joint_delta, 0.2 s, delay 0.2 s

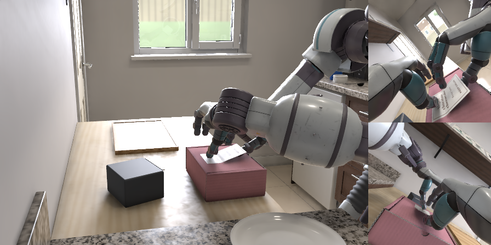R joints 66 16 -65 122 -37 -97 63, 684 69 113, 69 -13 -71, 70 -11 71, 30, tips 22 29 153, 30 80 155, 6 80 155. L joints 88 38 -57 86 124 -64 -70, 751 27 117, 1 -51 -86, 13 85 -50, 61, tips 23 -17 153, 30 -99 155, 6 -99 154. Torso joints 429. Base. Camera 1194 947 445, -36 -89 -26, -93 38 0

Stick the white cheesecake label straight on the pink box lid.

R497497498507496493496499t499501500i500500500m500500500 L498500502500502501498505t499505500i500500500 B500500500
